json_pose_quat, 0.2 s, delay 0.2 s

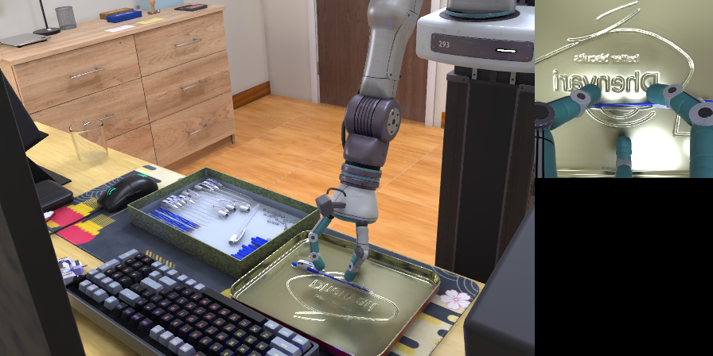R 569 25 34, 43 2 -90, -41 -89 -22, 54, tips 0 -28 123, 24 14 123, -38 22 122. Camera 1137 428 538, -65 -61 -45, -66 75 -8
{"arm": {"position": [0.569, 0.025, 0.034], "rotation": [0.062, -0.947, 0.229, -0.214], "gripper": 0.054, "thumb": [0.000, -0.028, 0.123], "index": [0.024, 0.014, 0.123], "middle": [-0.038, 0.022, 0.122]}}

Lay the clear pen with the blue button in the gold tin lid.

{"arm": {"position": [0.543, 0.023, 0.097], "rotation": [0.063, -0.945, 0.229, -0.223], "gripper": 0.050, "thumb": [0.000, -0.029, 0.123], "index": [0.025, 0.015, 0.123], "middle": [-0.029, 0.017, 0.123]}}
